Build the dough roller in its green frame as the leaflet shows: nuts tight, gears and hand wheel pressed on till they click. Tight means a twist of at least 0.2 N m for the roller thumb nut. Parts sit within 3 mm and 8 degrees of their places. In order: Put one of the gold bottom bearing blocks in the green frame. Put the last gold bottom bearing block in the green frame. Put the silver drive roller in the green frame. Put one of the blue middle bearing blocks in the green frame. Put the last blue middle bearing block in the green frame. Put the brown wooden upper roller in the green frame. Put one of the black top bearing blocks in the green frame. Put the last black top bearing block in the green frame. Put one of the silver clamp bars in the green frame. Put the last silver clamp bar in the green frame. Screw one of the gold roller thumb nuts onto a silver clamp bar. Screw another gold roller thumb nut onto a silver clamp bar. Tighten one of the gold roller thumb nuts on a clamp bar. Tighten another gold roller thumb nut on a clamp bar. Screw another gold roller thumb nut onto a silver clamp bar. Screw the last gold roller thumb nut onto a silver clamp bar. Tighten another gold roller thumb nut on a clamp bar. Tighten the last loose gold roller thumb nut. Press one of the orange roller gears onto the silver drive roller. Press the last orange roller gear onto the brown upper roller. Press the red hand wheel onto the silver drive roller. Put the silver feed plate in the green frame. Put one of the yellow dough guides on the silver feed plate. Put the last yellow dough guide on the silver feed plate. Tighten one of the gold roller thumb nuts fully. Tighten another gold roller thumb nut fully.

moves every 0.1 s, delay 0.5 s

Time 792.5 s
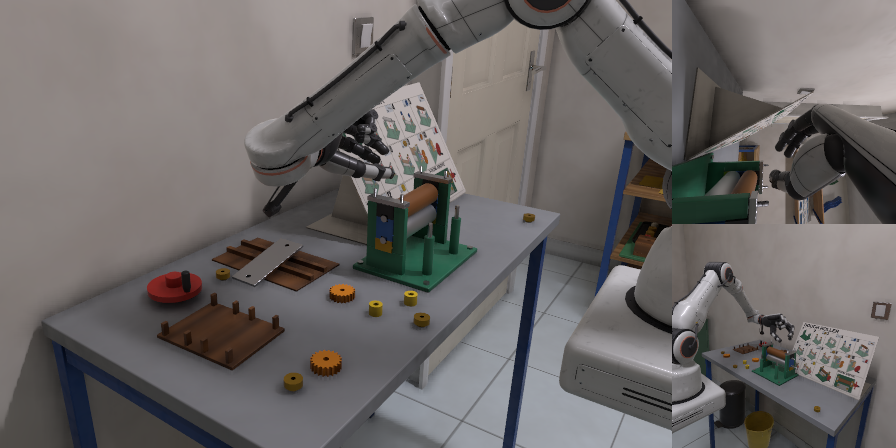C522 R521578516583539540471467590035t521538677i534594678m509594678r486557594l469555585e564500443

R491503501493489488500
R490504503494490488500
R489504505494490487500
R489505506493489487500
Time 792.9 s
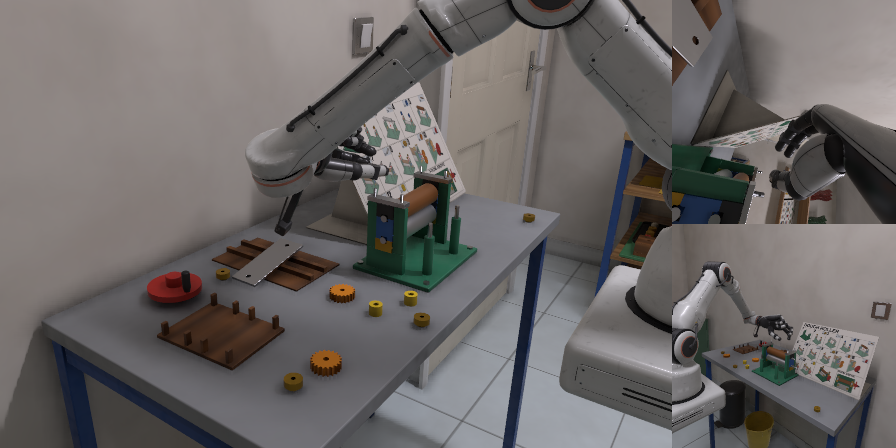C522 R517578515583526550452485587035t521538677i534594678m509594678r486557594l469555585e564500441

R489505507493489487500
R489504507493489487500
R489504507493489487500
R489504507493489487500
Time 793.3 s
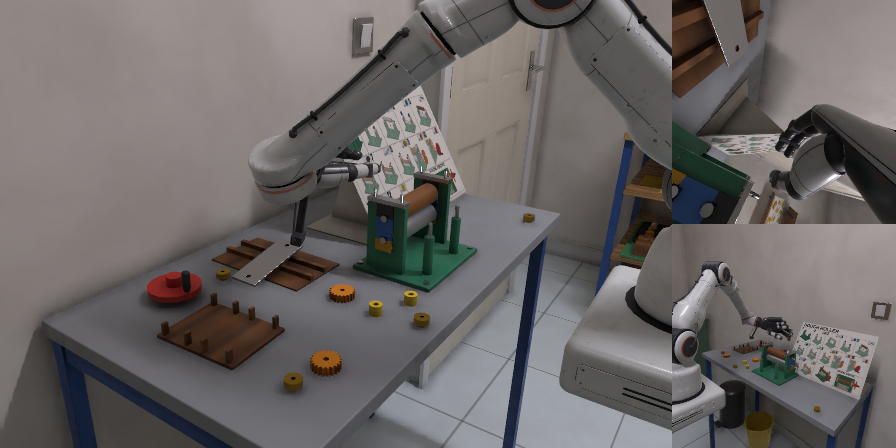C522 R511580516578515560439505579035t521538677i534594678m509594678r486557594l469555585e563500440

R490504507494489487500
R491503506494490489500
R493502505495492491500
R496501504497495495500
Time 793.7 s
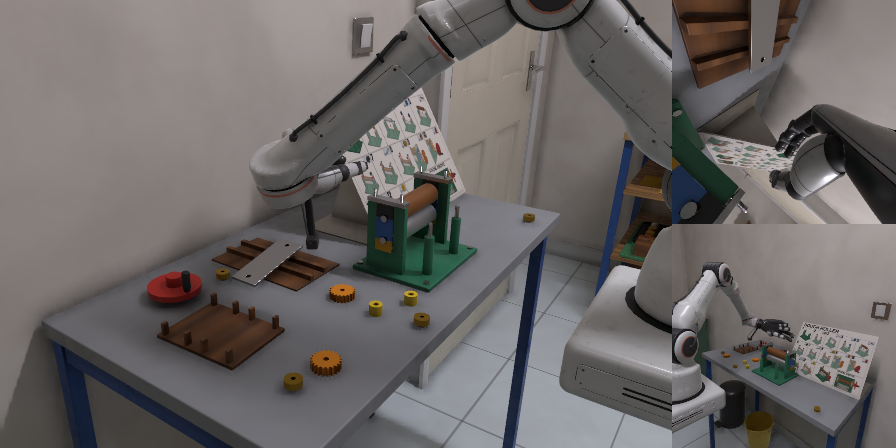C522 R505582520570506571430527567035t521538677i534594678m509594678r486557594l469555585e563500441

R499500502498498498500
R501499500499499500500
hold
hold
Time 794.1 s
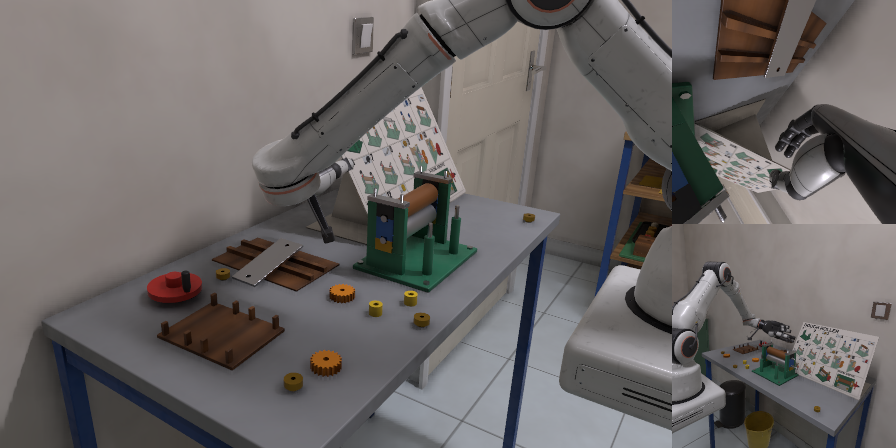C522 R500583523559500580429546553035t521538677i534594678m509594678r486557594l469555585e564499442

hold
hold
R502499501
hold
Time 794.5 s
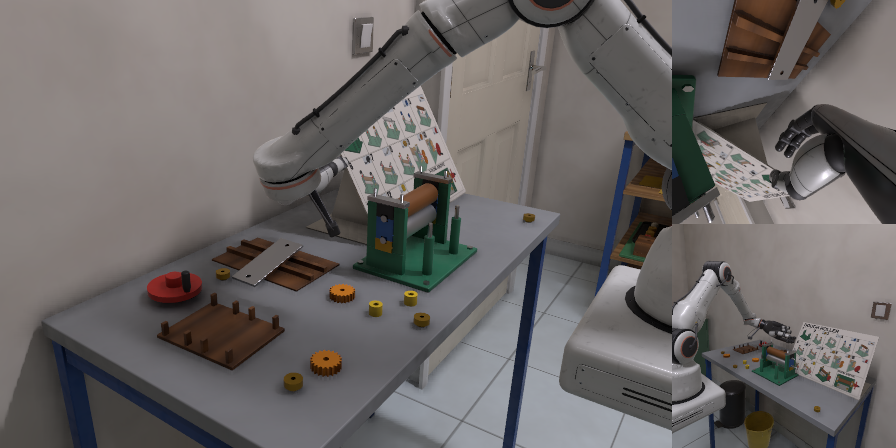C522 R499584524557500582429550549035t521538677i534594678m509594678r486557594l469555585e565499442

R502499501
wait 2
R505499506
R509499512
R513499518
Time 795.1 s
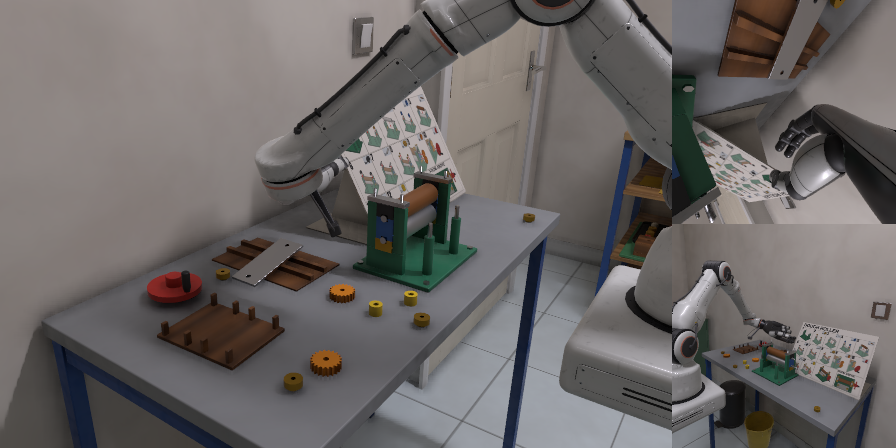C522 R499584524557500582429550549035t521538677i534594678m509594678r486557594l469555585e565499442

R514499519
R513499518
R510499514
R507499508
hold
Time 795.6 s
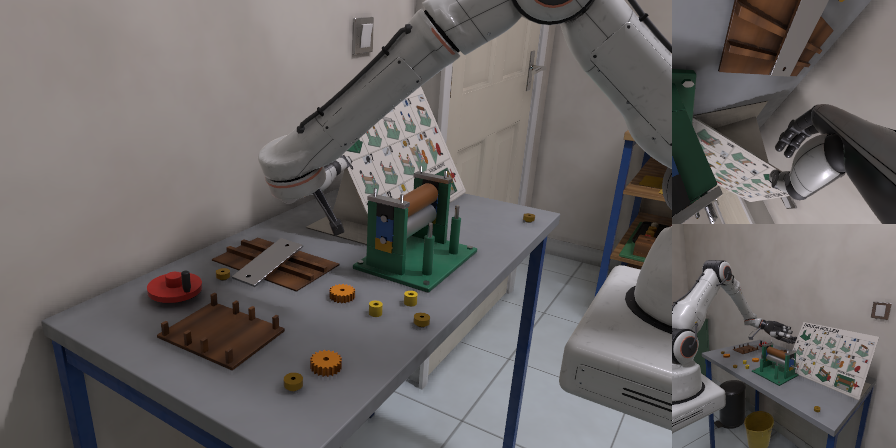C522 R501584527557500582429550549035t521538677i534594678m509594678r486557594l469555585e566498444

hold
Rt500503500i500497500m500497500
Rt500505500i500495500m500494500
Ri500495500
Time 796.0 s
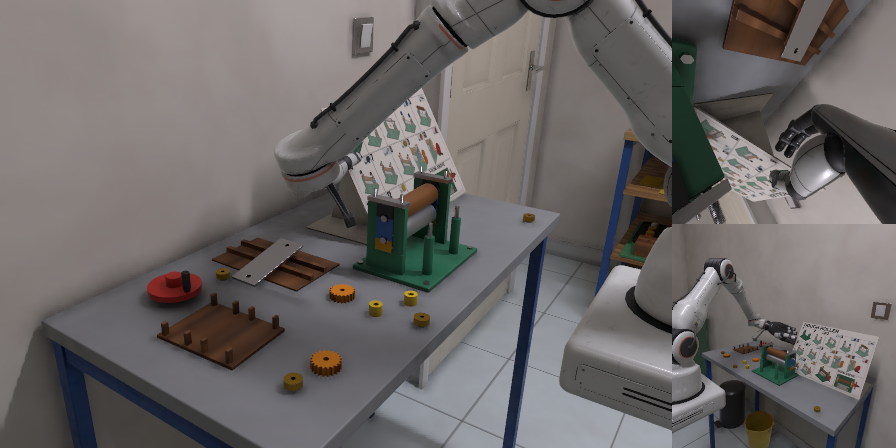C522 R506584534557500582429550549035t521538677i534594678m509594678r486557594l469555585e568496446

Rt500504500i500495500m500494500
Rt500504500i500495500m500494500
Rt500504500i500495500m500494500
Rt500504500i500495500m500494500
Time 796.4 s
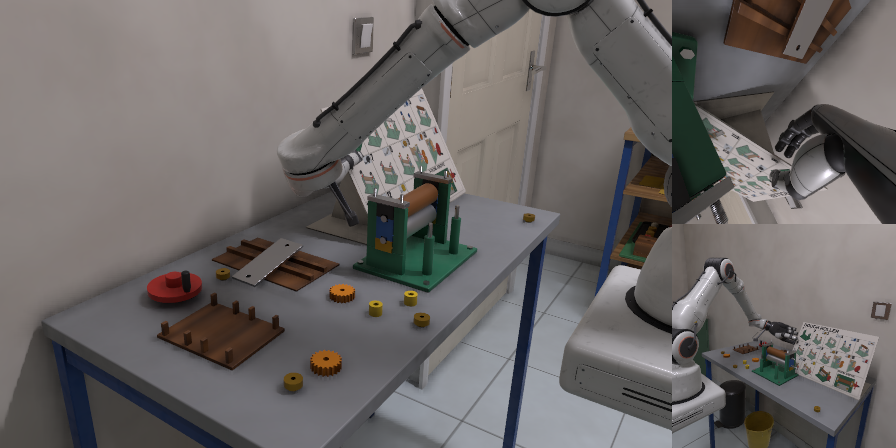C522 R506584534557500582428550549029t521541677i534592678m509591678r486557594l469555585e568496446

Rt500504500i500495500m500494500
Rt500504500i500495500m500494500
Rt500504500i500494500m500494499
Rt500504500i500494500m500495499
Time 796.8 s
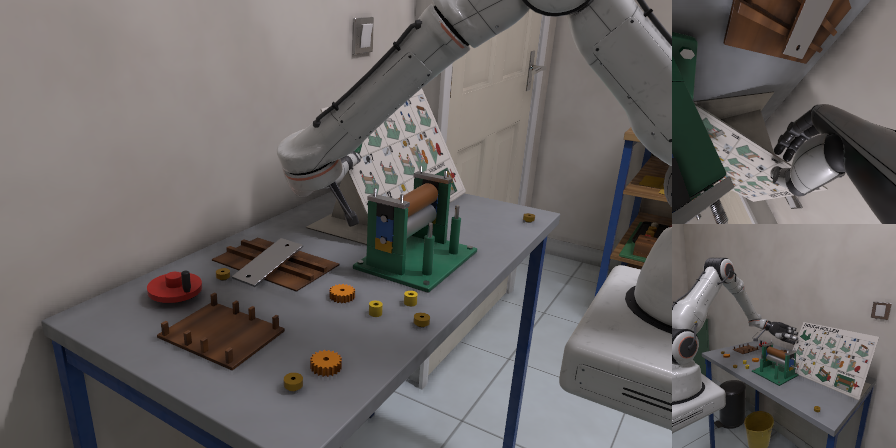C522 R506584534557500582428550549017t522546677i534585678m509584678r486557594l469555585e568496446

Rt499505500i500494500m500499500
Rt499505500
Rt500504499i499497499m500497499r500500499l501500499
Rt501512496i498493497m499492496r500500496l501501497
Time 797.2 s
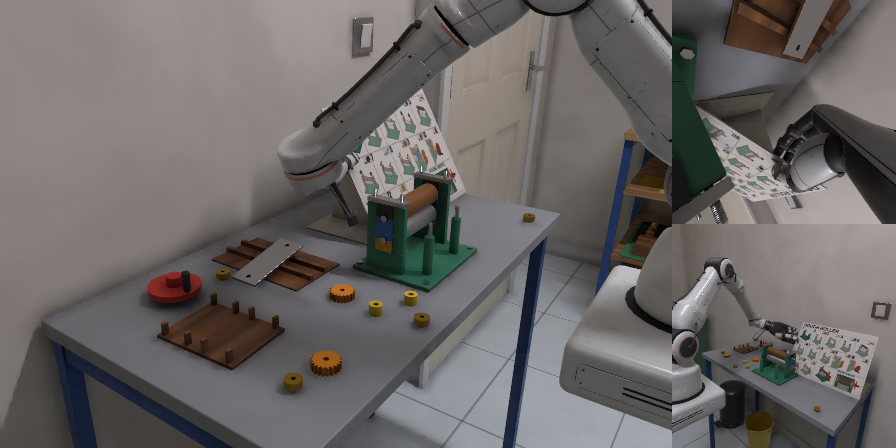C522 R506584534557500582428550549005t522551677i534579678m509577678r486557594l469555585e568496446

Rt502521492i497489495m499487494l501500496
Rt503523490i497488494m499487493r500500496l501500496
Rt503524491i496487495m499486494r500500496l501501496
Rr500500496
Rr500501496l500501497
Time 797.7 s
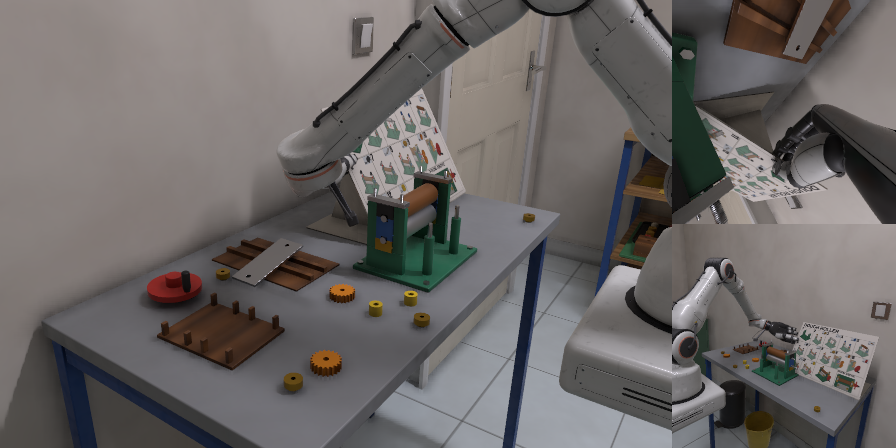C522 R506584534557500582428550549000t521554677i534575679m509576679r486557594l470556585e568496446

Rr500501496l500501497
hold
Ri498488495m499488493r500501496l500501497
hold
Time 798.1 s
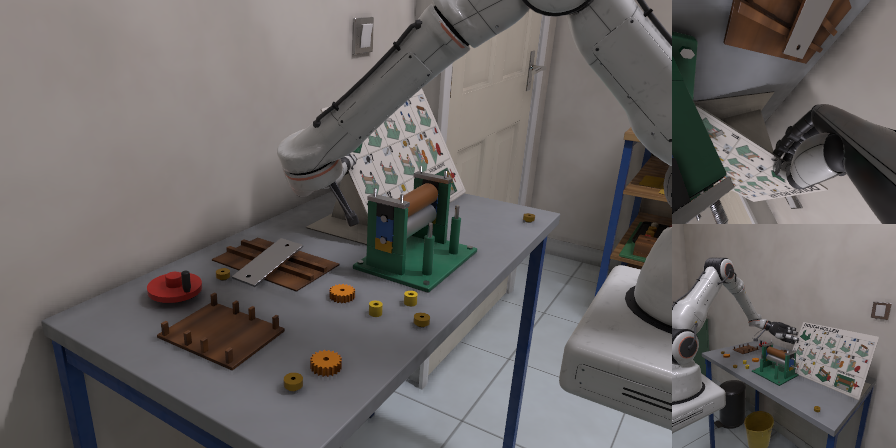C522 R506584535556500583428550549000t522555676i533574678m509574678r486557588l470557579e568496446

Rr499501497l500501497
R501499500
R497499498r499502499
R491498495
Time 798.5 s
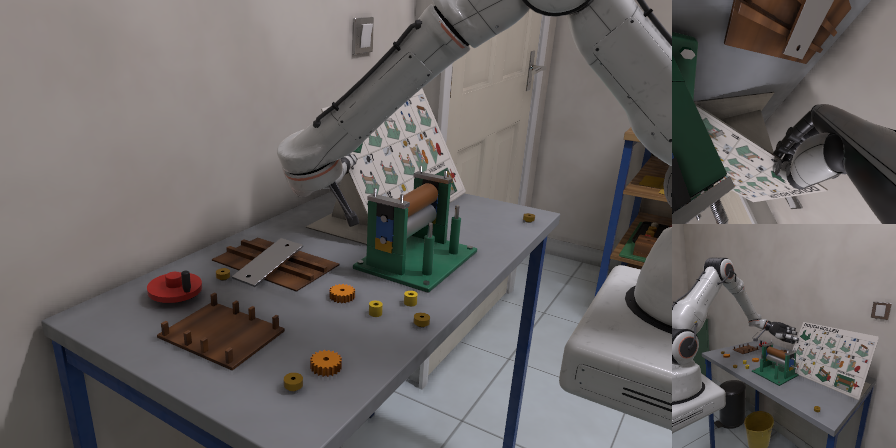C522 R506584534556500583428550549000t521555676i533573678m509573678r486558584l470558576e568496446

R484498491
R480499489r500502499
R477499489
R478500490
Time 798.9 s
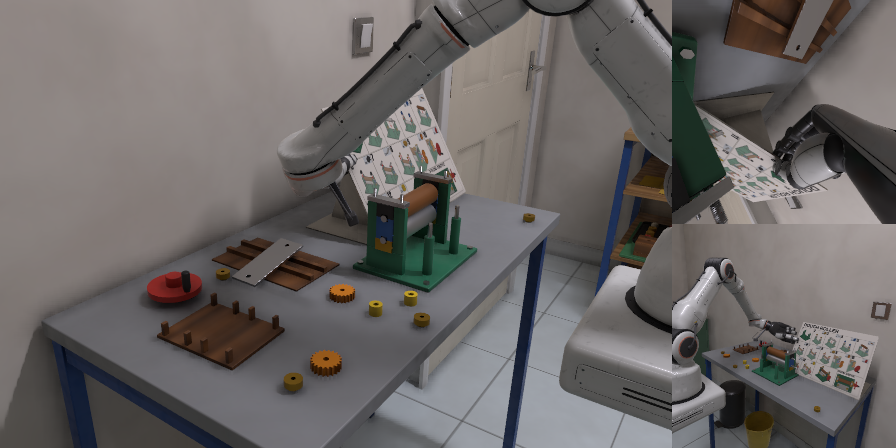C522 R506584534557500582428550549000t522555676i534573678m509573678r486559580l469559573e568496446

R483500491500500500500
R488499494t502519493i497491496m499491495
R494500497t501506498i499497499m500497498
Rt500499500i500501500m500501500
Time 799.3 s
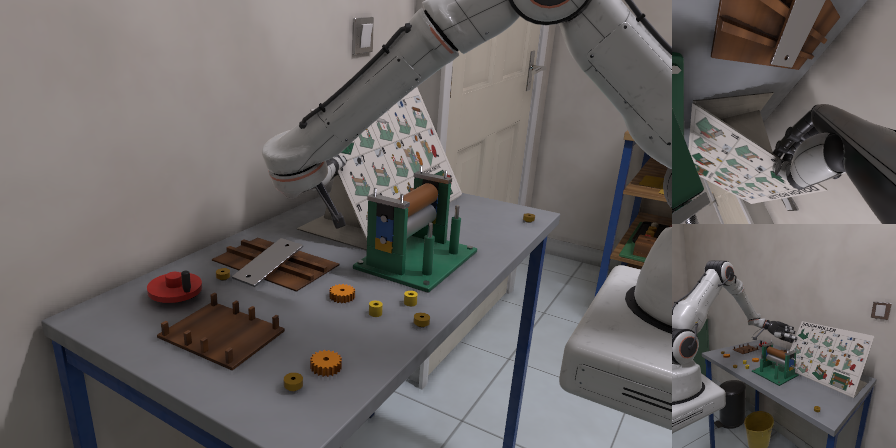C522 R498583531557500582429550549000t522555676i534573678m509573678r486561580l469559572e563501445

Rt500499500i500501500m500501500
Rt500499500i500502500m500502500
Rt500498500i500502500m500502500
Rt501495500i500507500m500507500r500499502l500499502
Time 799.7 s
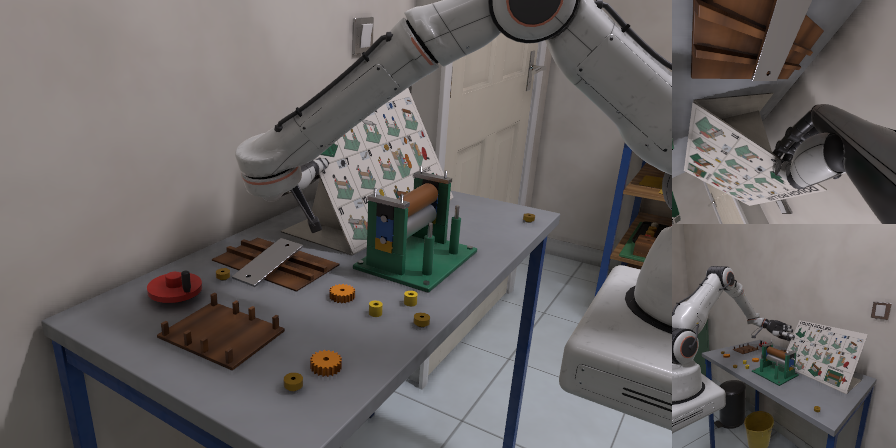C522 R491584527557500582429550550000t522555676i534573678m510574678r486561579l469559572e560504444

Rt500489500i500513501m500513500r500500505
Rt500486500i500517500m499516500r500497508l501497507
Rt500491500r500499504l501499504
Rt500497500r500496506l502497505
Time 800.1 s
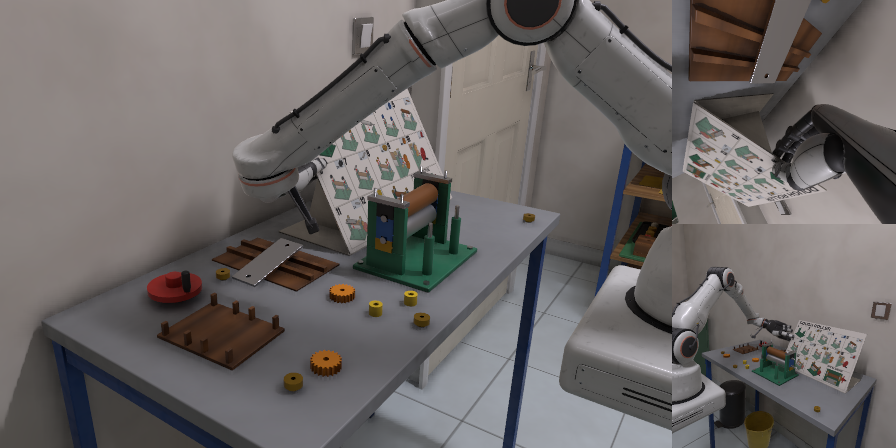C522 R490584527557500582429550549003t521552677i534576678m510576678r486561579l469559572e560504444

Rr500498507l501498504
Rl501498504
R497499495r500500503
R492499487l500501502
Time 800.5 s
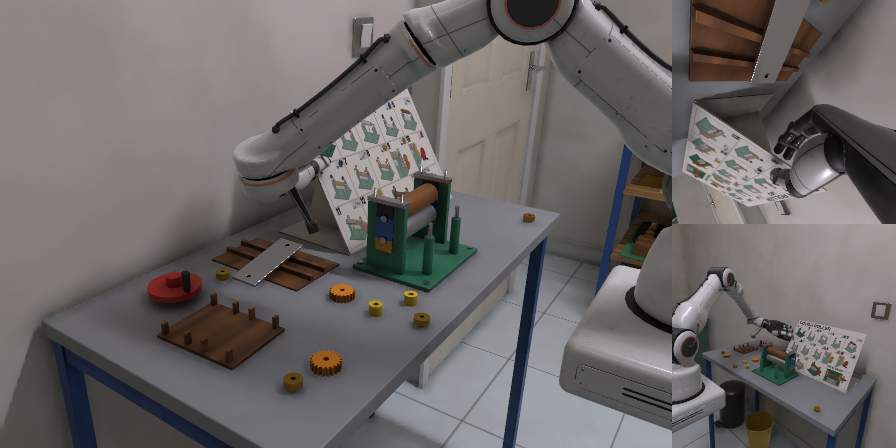C522 R490584527557500582429550549033t521538677i534592678m509592678r486559587l469556578e560504444

R486500478499501502500
R482501472498502504500
R481502476495504508500l500501501
R485504484492506512500
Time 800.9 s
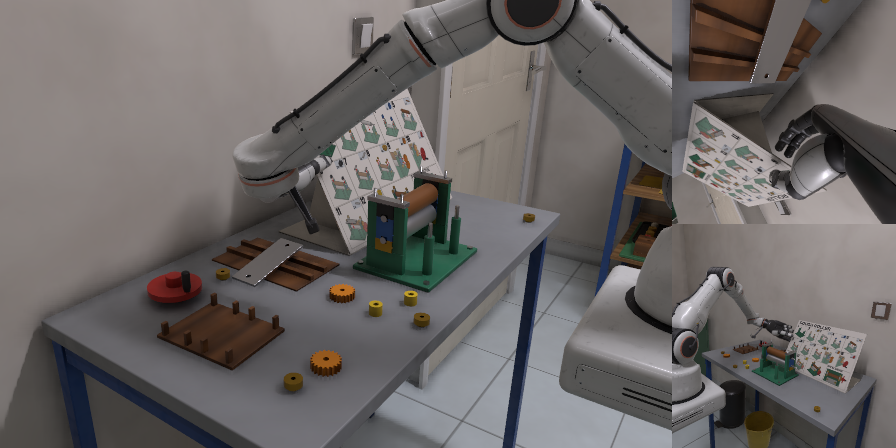C522 R490584527557500582429550549034t521539677i534594678m509594678r486557593l470554583e559505443

R489504490491507515500
R491504491491507515500l501500500
R490504492491507515500
R490505492490507515500
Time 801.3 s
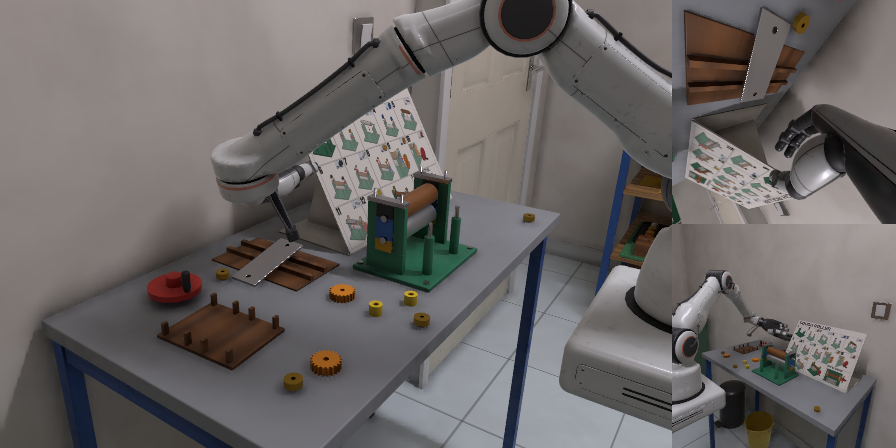C522 R482585516559507580427547550034t521539677i534594678m509594678r486557593l469555584e556508439

R491505492490507516500
R491504492491507516500
R491504492491507516500
R491505492491506515500
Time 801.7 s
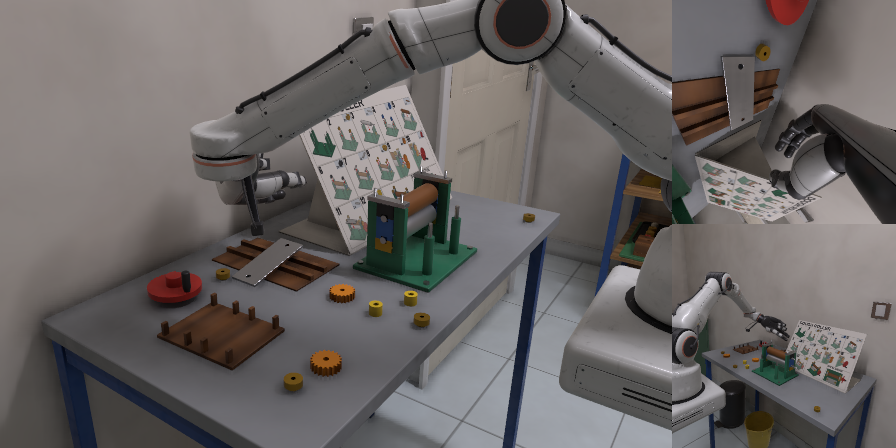C522 R477589511564530571424537553034t521539677i534594678m509594678r486557593l470556584e555510439

R492505492490506515500
R492505492490507516500
R492505493491507516500
R492505492491507515500
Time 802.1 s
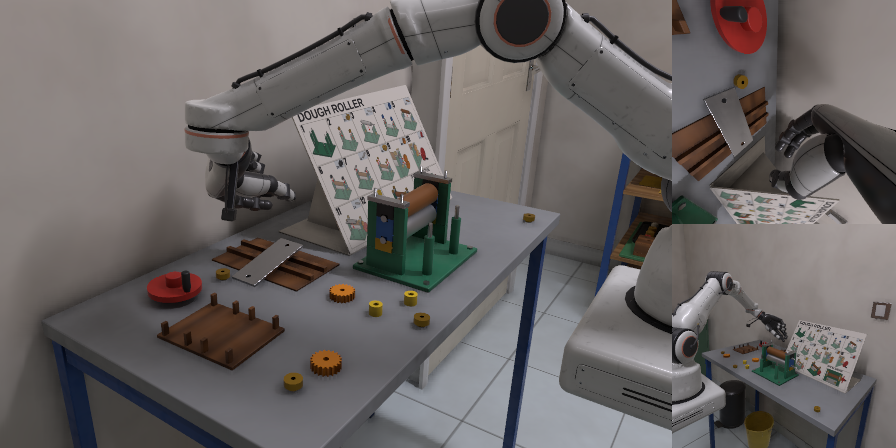C522 R472593507561553558422527557034t521539677i534594678m509594678r486557593l470556584e556509440

R492505492490507515500
R493506492490507515500
R493506493490507516500
R493506493491507516500
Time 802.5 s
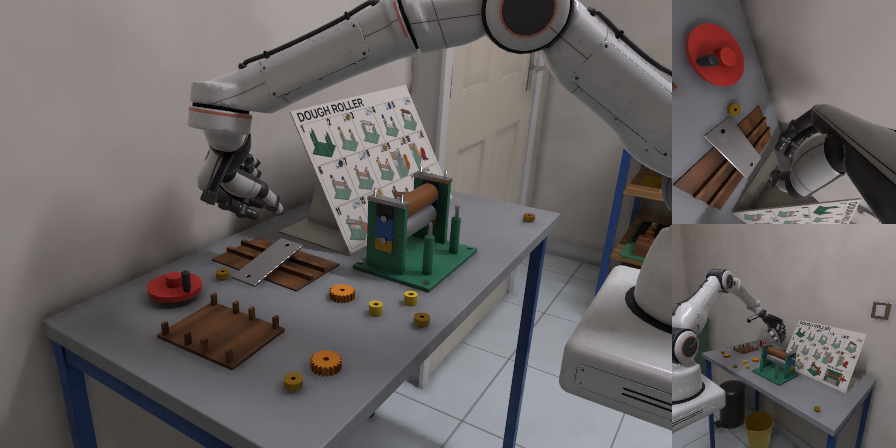C522 R467597502552573544423517562034t521539677i534594678m509594678r486557593l470556584e558506442

R493507492491507515500
R493507492491507515500
R494507492491507516500
R494507492490507516500
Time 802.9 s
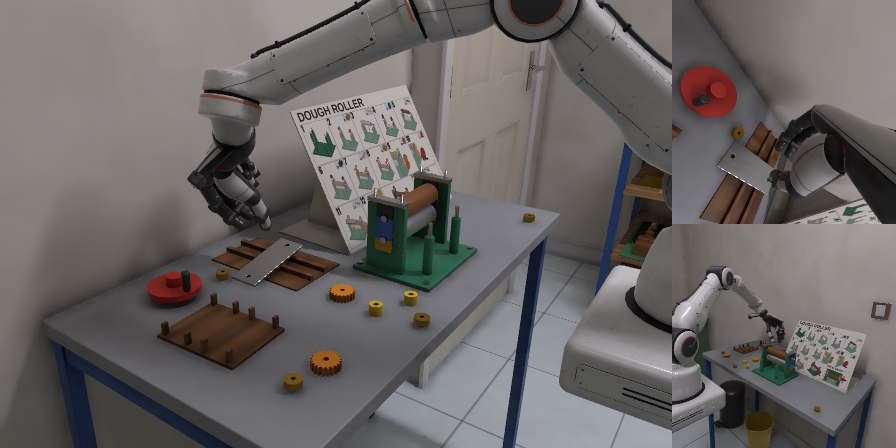C522 R462601498537589528427510568034t521539677i534594678m509594678r486557593l470556584e561502443

R495506493491506514500
R495505494493505512500
R497503496495504508500
R500502498497502504500
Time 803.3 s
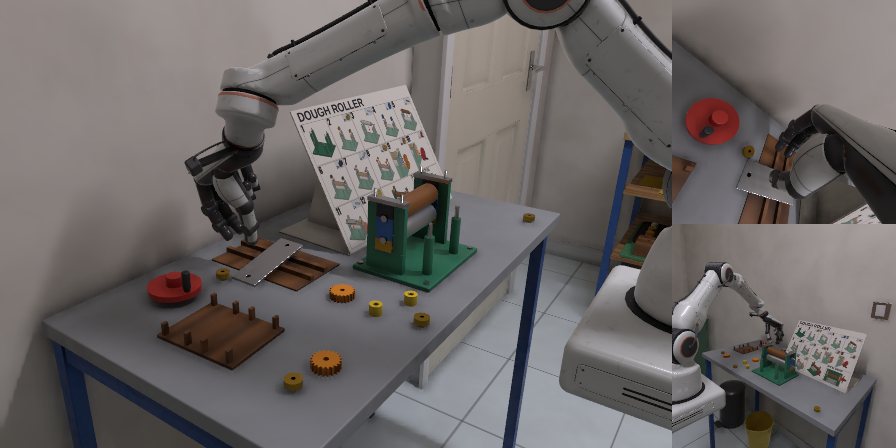C522 R458605493518598512434503575034t521539677i534594678m509594678r486557593l470556584e565499444

R501500500
hold
hold
hold
